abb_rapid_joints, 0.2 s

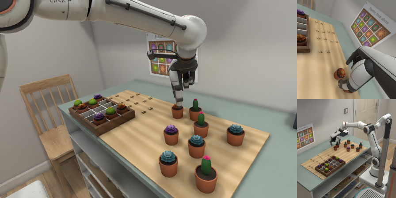R joints 11 23 85 20 65 -91, 708 4 97, 0 0 -100, 70 71 0, 47, tips 21 19 177, 21 114 178, 9 61 105, -14 57 94, -30 55 84. Torso joints 349. Base. Camera 201 -396 375, 61 70 -39, 72 -68 -10
MoveAbsJ [10.6,23.3,84.7,19.7,65.0,-90.6], vmax, fine, tool0;
g_MoveTo 46.8;
Set_thumb [21.4,19.4,176.8];
Set_index [21.2,113.5,178.0];
Set_middle [9.1,61.5,105.3];
Set_ring [-14.2,56.8,94.1];
Set_little [-30.3,55.3,84.4];
Set_torso [349.4];
Set_base [0.0,0.0,0.0];

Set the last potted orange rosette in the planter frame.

MoveAbsJ [10.5,23.0,85.1,19.8,64.5,-90.6], vmax, fine, tool0;
g_MoveTo 46.9;
Set_thumb [21.5,19.3,176.9];
Set_index [21.2,113.0,178.0];
Set_middle [9.1,61.6,104.8];
Set_ring [-14.3,56.9,94.0];
Set_little [-30.7,56.0,83.6];
Set_base [0.0,-0.1,0.0];
